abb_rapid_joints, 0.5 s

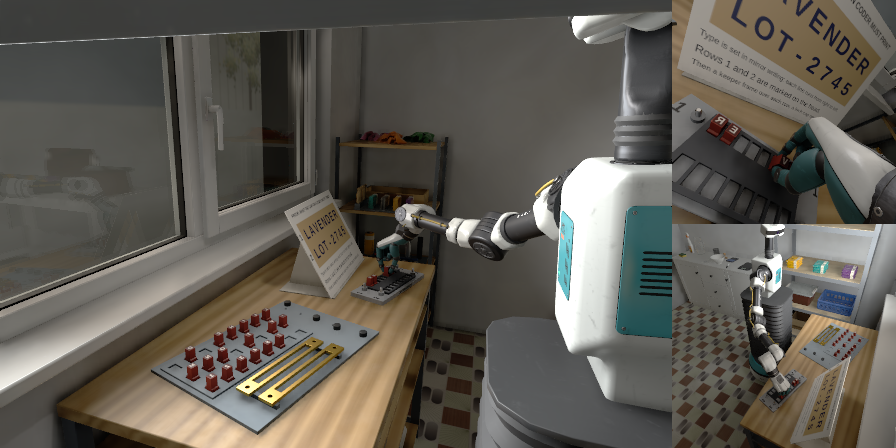R joints 37 54 47 55 -57 -19, 473 -707 48, 0 0 -100, 95 -30 0, 5, tips 16 31 124, 16 59 126, 7 44 70, -10 41 62, -22 40 55. Torso joints 287. Base. Camera 217 627 544, 30 -92 -25, -95 -32 2
MoveAbsJ [36.8,54.1,46.9,54.5,-57.5,-19.0], vmax, fine, tool0;
g_MoveTo 5.1;
Set_thumb [15.5,31.0,124.1];
Set_index [15.7,58.6,125.7];
Set_middle [6.6,43.6,69.6];
Set_ring [-9.8,40.8,61.6];
Set_little [-21.6,40.2,55.5];
Set_torso [287.2];
Set_base [0.0,0.0,0.0];

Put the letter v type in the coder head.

MoveAbsJ [38.0,53.2,44.9,54.0,-56.7,-20.5], vmax, fine, tool0;
g_MoveTo 0.0;
Set_thumb [15.5,34.3,123.5];
Set_index [16.7,54.6,124.5];
Set_middle [6.5,43.5,70.2];
Set_ring [-9.8,40.9,61.5];
Set_little [-21.2,39.7,55.8];
Set_base [-0.1,0.0,0.0];
